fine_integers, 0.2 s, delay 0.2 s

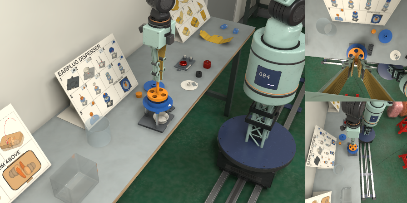R 691 -342 260, 2 0 -100, -100 4 -2, 11. Base. Camera 1810 303 1141, -67 -40 -62, -52 86 0
69131,-34241,25956,-21704,22500,-239,1054,0,0,0

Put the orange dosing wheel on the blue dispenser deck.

69026,-34202,25544,-21811,22566,-29,0,18,-5,0
